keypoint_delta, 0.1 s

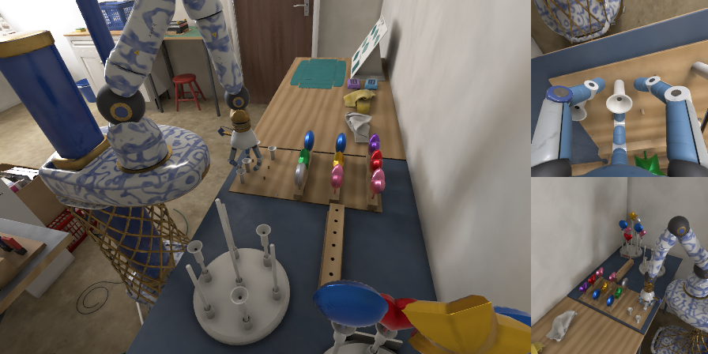R -103 567 749, 1 100 1, 86 -1 52, 46, tips 0 -31 147, 27 16 147, -27 15 147. Base. Camera 600, -4 64 77, 100 7 0

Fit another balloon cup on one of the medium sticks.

R500500500518500511481500489t500516501i491495502m509495502 B500500500
